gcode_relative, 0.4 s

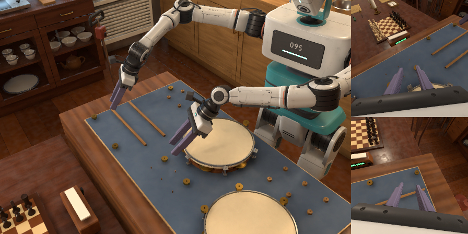R 626 -522 104, 42 -29 -86, -56 -83 0, 44. L 635 -142 104, 52 -37 -77, -58 -82 0, 44. Base. Camera 1224 536 953, -52 -58 -62, -72 69 -5

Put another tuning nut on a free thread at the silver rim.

T1 G91 G1 X45.7 Y-68.9 Z-14.7 A-1.2 B-2.0 C3.4 S43.6
T2 G91 G1 X10.6 Y-39.0 Z-27.1 A-0.7 B-1.2 C-0.2 S44.0
